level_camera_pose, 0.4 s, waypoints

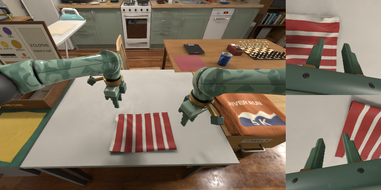R 185 416 257, -2 100 0, -88 -2 -48, 35. L -117 416 357, -1 100 0, 14 0 99, 35. Base. Head 0 46. Camera 1305, 0 72 70, 100 0 0
R546604314498600500412498452035 L471604339499600500514500599035 B500500500 E500500

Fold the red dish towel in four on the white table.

R542604307496600500404496471035 L489604340498600501560500580035
